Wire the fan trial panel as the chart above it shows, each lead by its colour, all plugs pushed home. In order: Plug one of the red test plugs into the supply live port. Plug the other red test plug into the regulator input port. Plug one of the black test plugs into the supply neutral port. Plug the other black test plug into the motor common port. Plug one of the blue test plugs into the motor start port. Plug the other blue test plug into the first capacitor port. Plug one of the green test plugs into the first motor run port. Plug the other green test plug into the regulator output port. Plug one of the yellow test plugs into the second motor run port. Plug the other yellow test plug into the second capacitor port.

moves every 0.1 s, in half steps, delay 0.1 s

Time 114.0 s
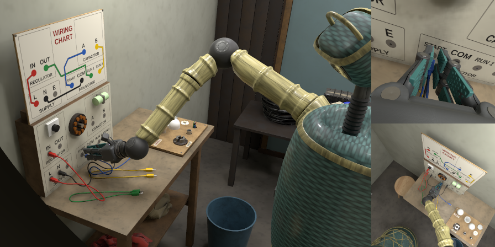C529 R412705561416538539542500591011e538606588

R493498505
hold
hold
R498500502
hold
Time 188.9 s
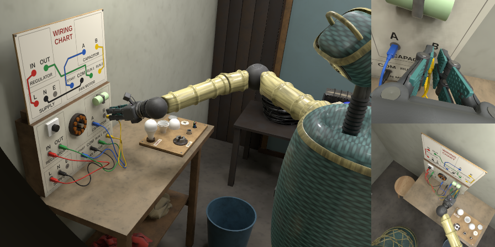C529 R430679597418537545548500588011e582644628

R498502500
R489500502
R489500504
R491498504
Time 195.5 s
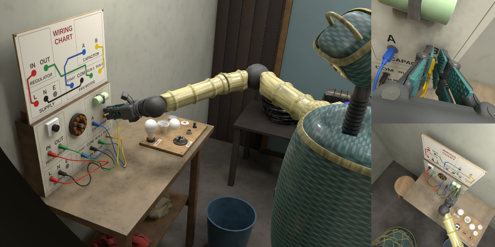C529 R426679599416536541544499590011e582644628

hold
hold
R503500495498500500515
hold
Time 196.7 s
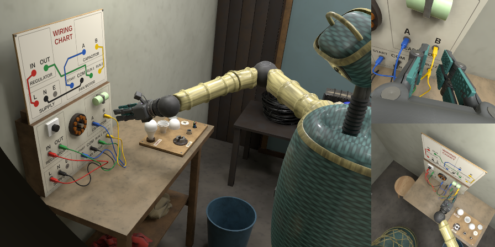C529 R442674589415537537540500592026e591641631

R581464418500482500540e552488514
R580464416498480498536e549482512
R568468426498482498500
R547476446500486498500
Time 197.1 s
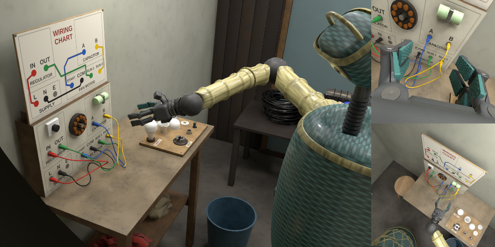C529 R460666572411537526528500596081e602638634

R525488468500492498500
R509496487
R501498496
hold
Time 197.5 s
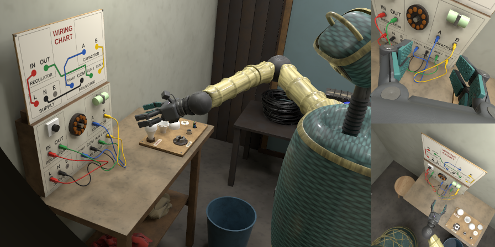C529 R465663566410538522523500597080e605635635

hold
R500500500
hold
hold
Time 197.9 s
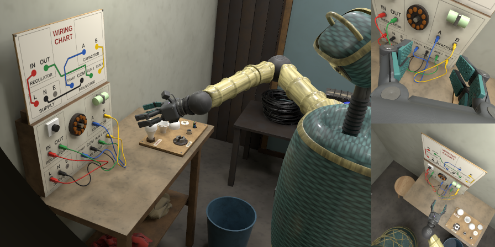C529 R465663566410538522523500597080e605635635

hold
hold
hold
hold
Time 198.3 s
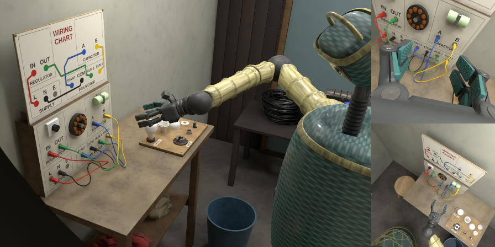C529 R465663566410538522523500597080e606635635

done
